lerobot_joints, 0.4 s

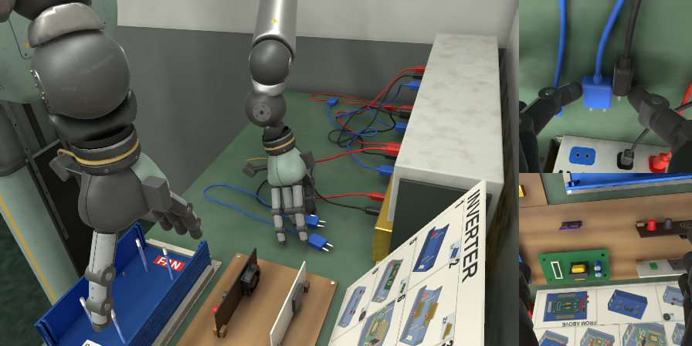R joints 124 50 -125 117 -74 15 62, 474 -282 215, 0 0 -100, 0 100 0, 126, tips 0 -75 145, 23 74 147, 0 74 147, -23 74 147. L joints 88 24 -116 103 -55 -27 76, 543 80 22, 34 -6 -94, -1 100 -7, 38, tips 0 28 145, 23 -79 145, 0 -27 147, -23 -78 145. Torso joints 776. Base. Camera 759 -521 567, -38 73 -57, 91 42 -7
{"right_j1.pos": 124.0, "right_j2.pos": 50.2, "right_j3.pos": -124.7, "right_j4.pos": 116.7, "right_j5.pos": -73.9, "right_j6.pos": 15.4, "right_j7.pos": 62.2, "right_grip.pos": 100, "right_thumb_x.pos": 0.0, "right_thumb_y.pos": -75.3, "right_thumb_z.pos": 145.1, "right_index_x.pos": 23.0, "right_index_y.pos": 73.7, "right_index_z.pos": 146.7, "right_middle_x.pos": 0.0, "right_middle_y.pos": 73.7, "right_middle_z.pos": 146.7, "right_ring_x.pos": -23.0, "right_ring_y.pos": 73.7, "right_ring_z.pos": 146.7, "left_j1.pos": 87.7, "left_j2.pos": 24.1, "left_j3.pos": -116.1, "left_j4.pos": 102.9, "left_j5.pos": -55.3, "left_j6.pos": -26.8, "left_j7.pos": 75.9, "left_grip.pos": 30, "left_thumb_x.pos": 0.0, "left_thumb_y.pos": 28.4, "left_thumb_z.pos": 144.8, "left_index_x.pos": 23.0, "left_index_y.pos": -79.1, "left_index_z.pos": 144.9, "left_middle_x.pos": 0.0, "left_middle_y.pos": -27.0, "left_middle_z.pos": 146.8, "left_ring_x.pos": -23.0, "left_ring_y.pos": -77.8, "left_ring_z.pos": 145.4, "t1.pos": 775.8, "forward.pos": 0.0, "left.pos": 0.0, "turn_left.pos": 0.0}

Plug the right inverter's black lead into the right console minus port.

{"right_j1.pos": 124.0, "right_j2.pos": 50.1, "right_j3.pos": -124.7, "right_j4.pos": 116.7, "right_j5.pos": -73.9, "right_j6.pos": 15.4, "right_j7.pos": 62.3, "right_grip.pos": 100, "right_thumb_x.pos": 0.0, "right_thumb_y.pos": -75.3, "right_thumb_z.pos": 145.1, "right_index_x.pos": 23.0, "right_index_y.pos": 73.6, "right_index_z.pos": 146.8, "right_middle_x.pos": 0.0, "right_middle_y.pos": 73.6, "right_middle_z.pos": 146.8, "right_ring_x.pos": -23.0, "right_ring_y.pos": 73.6, "right_ring_z.pos": 146.8, "left_j1.pos": 89.8, "left_j2.pos": 26.0, "left_j3.pos": -114.9, "left_j4.pos": 106.9, "left_j5.pos": -58.1, "left_j6.pos": -26.4, "left_j7.pos": 78.1, "left_grip.pos": 31, "left_thumb_x.pos": 0.0, "left_thumb_y.pos": 29.4, "left_thumb_z.pos": 144.8, "left_index_x.pos": 23.0, "left_index_y.pos": -79.0, "left_index_z.pos": 145.0, "left_middle_x.pos": 0.0, "left_middle_y.pos": -27.0, "left_middle_z.pos": 145.8, "left_ring_x.pos": -23.0, "left_ring_y.pos": -78.2, "left_ring_z.pos": 144.8, "t1.pos": 775.8, "forward.pos": 0.0, "left.pos": 0.0, "turn_left.pos": 0.0}
